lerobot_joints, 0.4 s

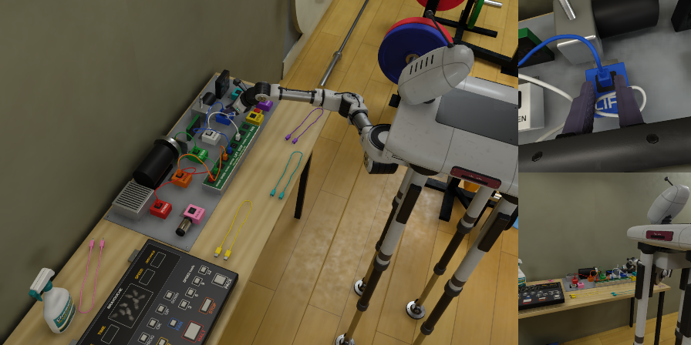R joints 64 79 -85 86 60 -53 26, 933 -204 923, 71 0 -70, 1 -100 0, 23. Torso joints 646. Base. Camera 209 1309 2415, 23 -62 -75, -92 -39 4
{"j1.pos": 64.1, "j2.pos": 79.0, "j3.pos": -84.8, "j4.pos": 86.2, "j5.pos": 59.9, "j6.pos": -52.6, "j7.pos": 26.5, "grip.pos": 21, "t1.pos": 646.0, "forward.pos": 0.0, "left.pos": 0.0, "turn_left.pos": 0.0}

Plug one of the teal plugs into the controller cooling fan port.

{"j1.pos": 65.5, "j2.pos": 88.4, "j3.pos": -80.2, "j4.pos": 92.7, "j5.pos": 67.4, "j6.pos": -68.0, "j7.pos": 36.1, "grip.pos": 21, "t1.pos": 647.1, "forward.pos": -0.1, "left.pos": 0.2, "turn_left.pos": 0.0}
